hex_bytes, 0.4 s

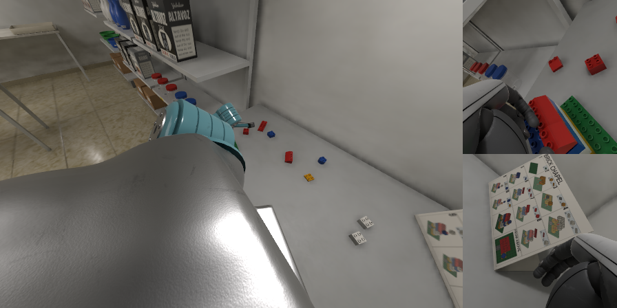R 449 346 -289, 0 100 0, 88 0 48, 51, tips 15 14 124, 21 80 125, 4 79 125. L -22 494 532, 0 100 0, 25 0 -97, 18, tips 17 -24 106, 17 -70 108, 6 -44 73. Base. Head 78 49. Camera 583, 0 75 66, 100 0 0

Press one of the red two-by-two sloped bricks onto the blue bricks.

80080080080080080077A800800800800800800800800800800800800800800800E6C8007D4800808857801800800800800800800800800
